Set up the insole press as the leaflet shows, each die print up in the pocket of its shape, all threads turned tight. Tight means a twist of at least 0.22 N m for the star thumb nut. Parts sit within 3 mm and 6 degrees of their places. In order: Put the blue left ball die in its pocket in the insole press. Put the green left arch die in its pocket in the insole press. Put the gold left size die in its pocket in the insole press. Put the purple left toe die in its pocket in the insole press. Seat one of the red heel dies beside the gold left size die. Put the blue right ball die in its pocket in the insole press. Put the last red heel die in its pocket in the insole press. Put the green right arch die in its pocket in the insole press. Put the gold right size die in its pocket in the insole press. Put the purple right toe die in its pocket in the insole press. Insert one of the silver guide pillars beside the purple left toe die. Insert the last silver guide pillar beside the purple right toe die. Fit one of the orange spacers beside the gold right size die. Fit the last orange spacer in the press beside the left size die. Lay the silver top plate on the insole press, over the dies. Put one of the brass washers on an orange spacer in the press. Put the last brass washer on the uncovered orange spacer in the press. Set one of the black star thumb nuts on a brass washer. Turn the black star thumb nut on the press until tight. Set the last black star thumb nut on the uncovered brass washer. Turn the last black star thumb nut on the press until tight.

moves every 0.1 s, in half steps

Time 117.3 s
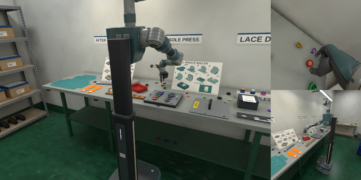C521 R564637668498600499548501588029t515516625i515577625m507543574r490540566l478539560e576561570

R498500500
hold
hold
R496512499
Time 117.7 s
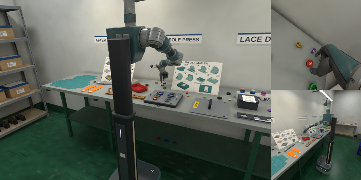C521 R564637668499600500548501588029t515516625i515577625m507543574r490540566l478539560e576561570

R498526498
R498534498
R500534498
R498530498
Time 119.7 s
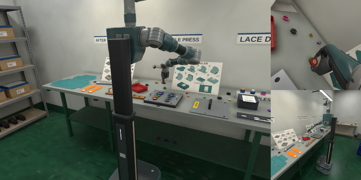C521 R562628634500600500505500600016t515526624i516569625m507543564r490541557l479541552e602553541

R491488363498446502500e553448399
R491490363500446502500e546442404
R491492363500448502500t502516496m500501500r500502499e536438410
R489494364498448502500
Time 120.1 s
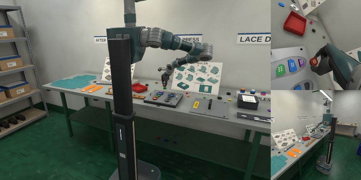C521 R560626606500600501467500595016t515526624i516569625m507545563r490542556l478542551e611542521

R487496364498448502500
R484500366500446500500
R486506370500446500500
R490516385500450502500
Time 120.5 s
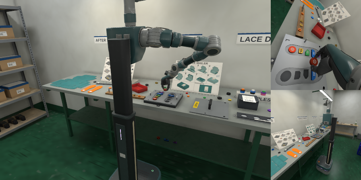C521 R558626578500600500434500575016t515526624i516569625m507545563r490543556l478542551e614530505

R495524403500454502500
R500534424500458500500e497498477
R501542441500464500500e495518474
R501544457498476500500e494528480
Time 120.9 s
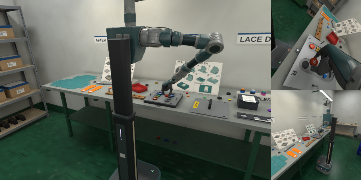C521 R558632561499600501415499552016t515526624i516569625m507545563r490543556l478542551e613529500

R501540476498486498500e495526493
R498528491e496522499
R496512499500498500500e498510500
hold
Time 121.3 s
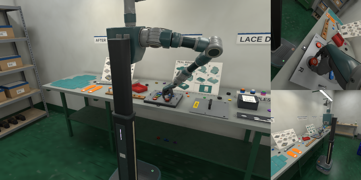C521 R558638558500600500412500547016t515526624i516569625m507545563r490543556l478542551e613533500

hold
hold
R496500499
R496504499
R497508497
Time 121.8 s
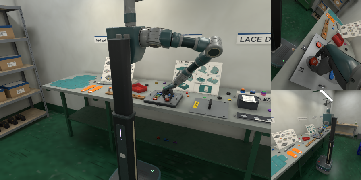C521 R558639558499600500412499547016t515526624i516569625m507545563r490543556l478542551e613533500

R496508499
R496508499
R496508499
R496506499t503516496
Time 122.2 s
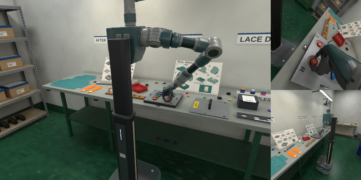C521 R558641558499600500412499547016t515526624i516569625m507545563r490543556l478542551e612534501

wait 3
Rt502510498i501489497
Rt500502500i500497500
Rt500499500i500501500
Rt500498500i500501500
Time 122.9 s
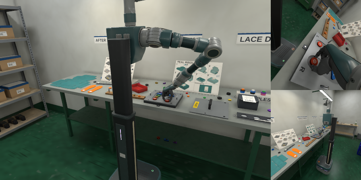C521 R558641558499600500412499547017t515526624i516570626m507545563r490543556l478542551e612534501

Rt500497500i500502500
Rt500496500i500503500
Rt500495500
Ri500504500
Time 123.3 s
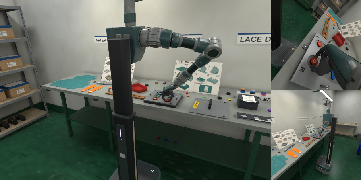C521 R558641558499600500412499547018t515526623i516571625m507545563r490543556l478542551e612534501

R496496501t501494501
R495478505500504500500t501494501
R500456516500514500500t501494501i501504500
R515438542502534498500i500500501m500499503r500499502l500499501
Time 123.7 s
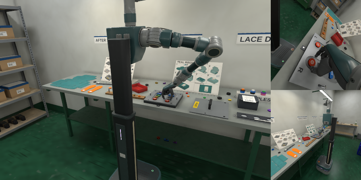C521 R559637559499600500414499551025t516520624i516575625m507545563r490543556l478542551e613532499

R533432565500554498500t499500500i499501500m499498511r500497510l501497509
R557444578500564500500t499506499i499496499l501498508
R577458580500564502500t499501500i499499500l501499506
R589466579500562500500t500505500i500494500m500501501r500500501l500500501
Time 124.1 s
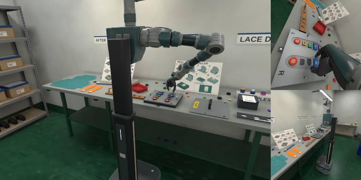C521 R571625574500600500442500581021t515522624i515573625m506543573r490540565l479539559e613528495

R586466576500560500500t501509498i501489498m500500497r500500497l500500498
R572468571500554500500t500499500i500499500m500500501r500500501l500500501
R559470566500548500500i500504501m500500502e504502521
R544474561500542498500i499506501e505502526
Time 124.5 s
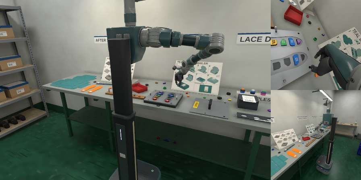C521 R588619589499600500478500597018t515524624i515570625m506543574r490540566l479539559e613528498

R529478554500536498500
R517486543500530498500
R509492533500524500500
R502496517
